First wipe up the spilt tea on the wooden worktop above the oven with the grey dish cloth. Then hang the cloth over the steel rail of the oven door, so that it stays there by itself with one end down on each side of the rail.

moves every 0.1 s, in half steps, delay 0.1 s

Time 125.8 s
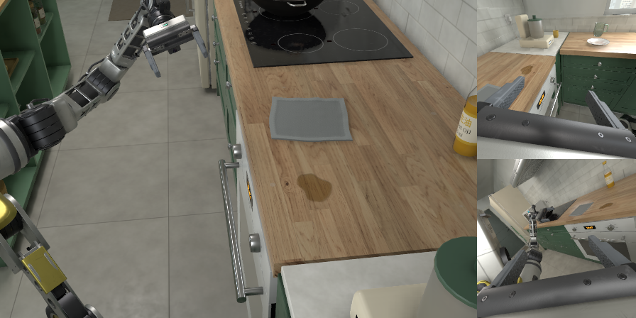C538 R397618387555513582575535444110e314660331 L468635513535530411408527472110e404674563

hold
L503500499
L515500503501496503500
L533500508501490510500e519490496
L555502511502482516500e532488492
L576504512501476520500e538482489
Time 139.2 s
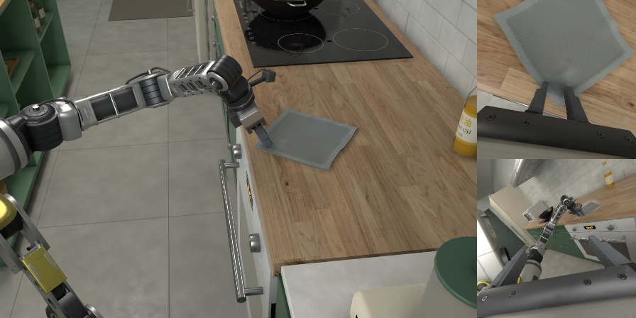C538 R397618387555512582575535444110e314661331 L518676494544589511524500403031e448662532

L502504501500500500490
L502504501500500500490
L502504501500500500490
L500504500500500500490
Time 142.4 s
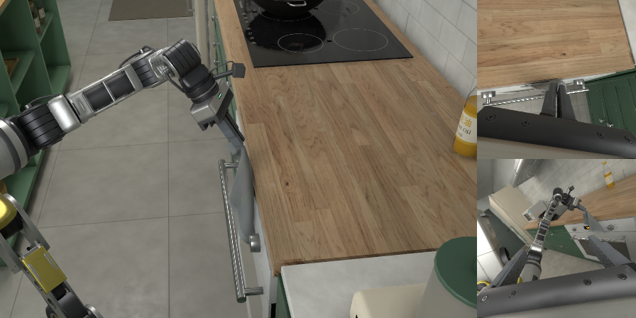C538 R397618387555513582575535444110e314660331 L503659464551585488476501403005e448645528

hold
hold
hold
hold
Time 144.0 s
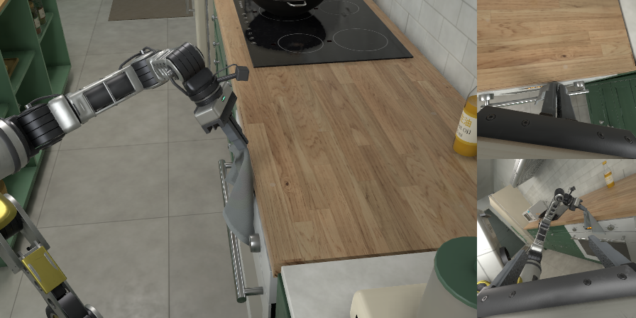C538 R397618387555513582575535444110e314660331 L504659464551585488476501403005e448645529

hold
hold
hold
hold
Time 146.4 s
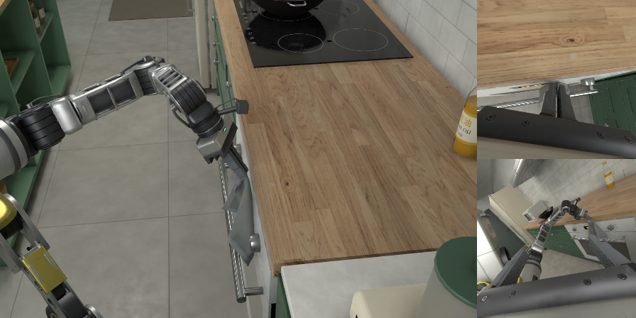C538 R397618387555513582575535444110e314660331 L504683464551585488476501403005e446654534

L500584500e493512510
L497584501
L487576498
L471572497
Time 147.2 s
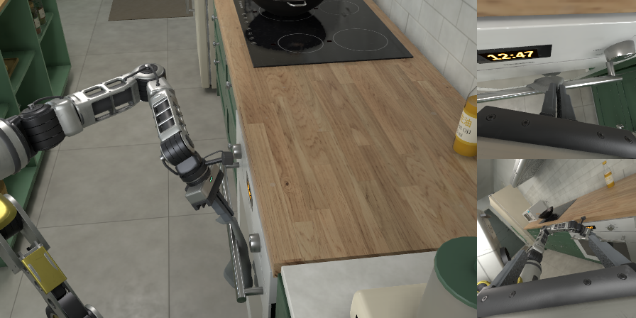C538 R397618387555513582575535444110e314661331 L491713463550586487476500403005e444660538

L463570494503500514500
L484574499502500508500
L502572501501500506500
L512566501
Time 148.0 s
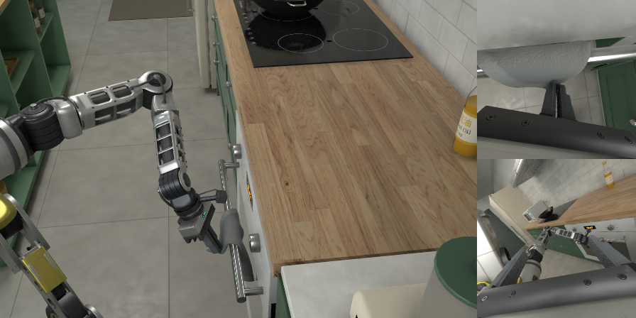C538 R397618387555513582575535444110e314661331 L487739462542590489476500403005e447663533

hold
hold
hold
hold
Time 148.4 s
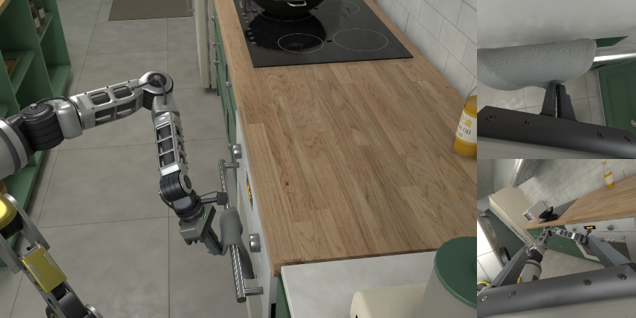C538 R397618387555513582575535444110e314660331 L487739462542590489476500403005e447663533

hold
L498500499500500500535
L494500498500500500540
L478496493500500500540
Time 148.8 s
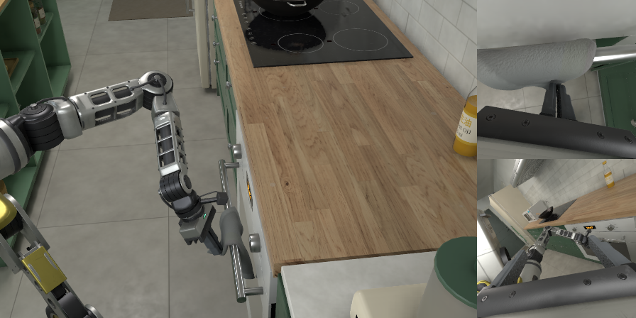C538 R397618387555513582575535444110e314660331 L487739462543590489476500403005e447663533

L463488487500500500540
L450474474500500500540
L447460460500500500540
L461446447500500500533
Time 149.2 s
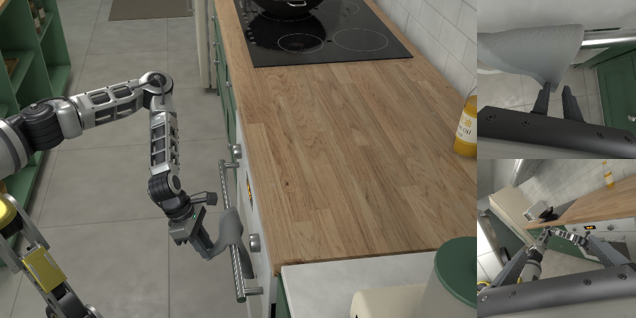C538 R397618387555513582575535444110e314660331 L478735458543590489476500403047e449662531

L480438443
L493446452e520474456
L496462466
L498480482
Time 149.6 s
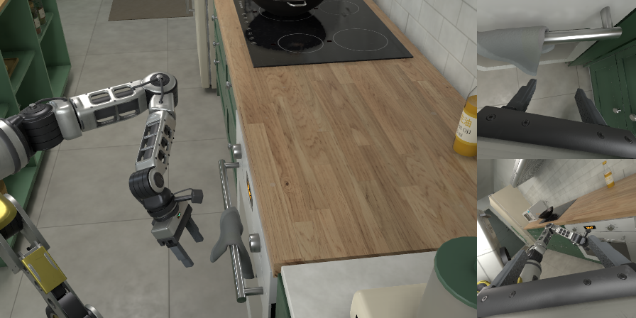C538 R397618387555513582575535444110e314661331 L474723447543590489476500403070e453658523

hold
hold
hold
hold
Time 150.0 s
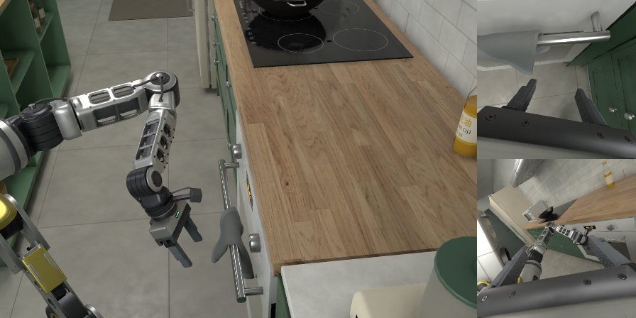C538 R397618387555513582575535444110e314661331 L474722446543590489476500403070e453657522

hold
hold
hold
hold
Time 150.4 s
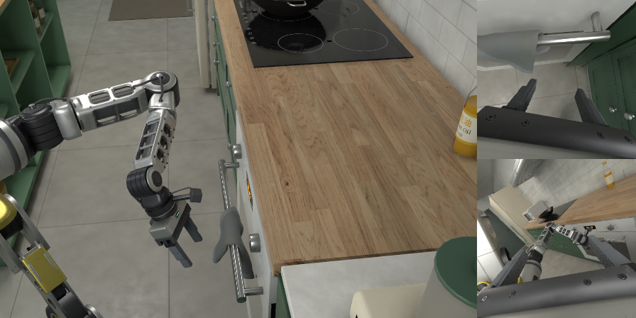C538 R397618387555513582575535444110e314661331 L474722446543590489476499403070e453657522

hold
hold
hold
hold
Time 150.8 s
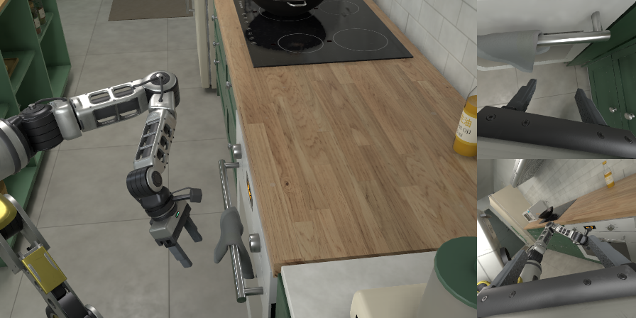C538 R397618387555513582575535444110e314661331 L474722446543590489476499403070e453657522

hold
hold
hold
hold
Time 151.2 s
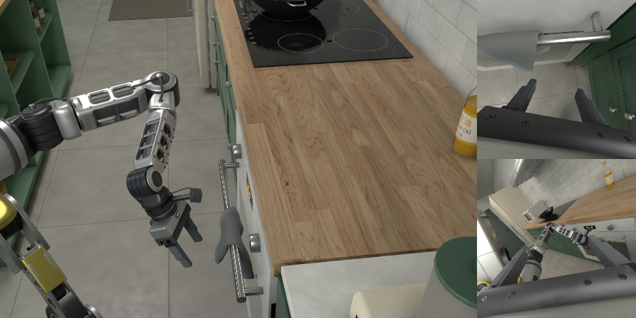C538 R397618387555513582575535444110e314661331 L474722446543590489476499403070e453657522

hold
hold
hold
hold
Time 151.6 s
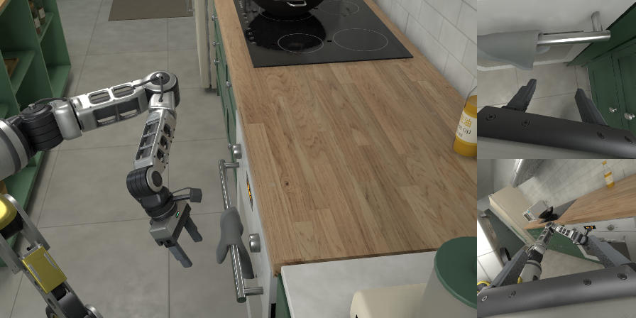C538 R397618387555513582575535444110e314661331 L474722446543590489476499403070e453657522

hold
hold
hold
hold
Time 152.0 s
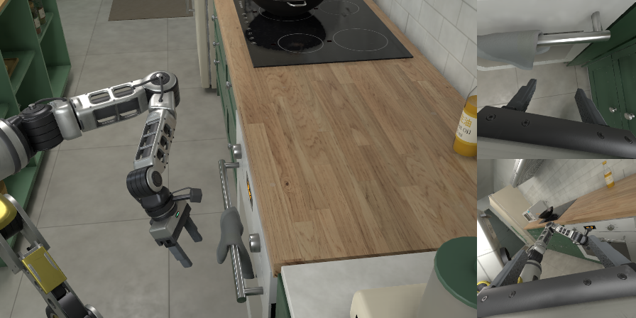C538 R397618387555513582575535444110e314661331 L474722446543590489476499403070e453657522

hold
hold
hold
hold
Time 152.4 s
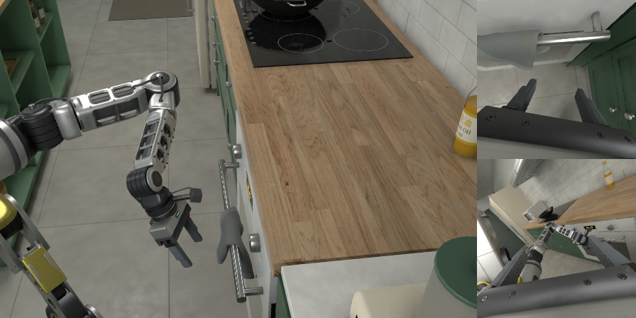C538 R397618387555513582575535444110e314661331 L474722446543590489476499403070e453657522

hold
hold
hold
hold
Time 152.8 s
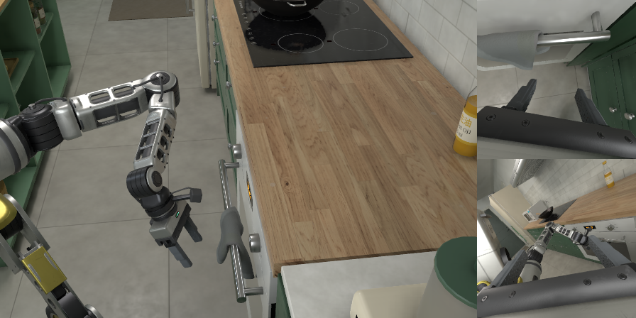C538 R397618387555513582575535444110e314661331 L474722446543590489476499403070e453657522

hold
hold
hold
hold
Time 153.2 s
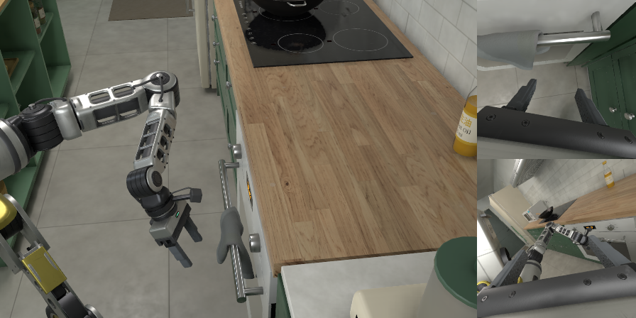C538 R397618387555513582575535444110e314661331 L474722446543590489476499403070e453657522

done
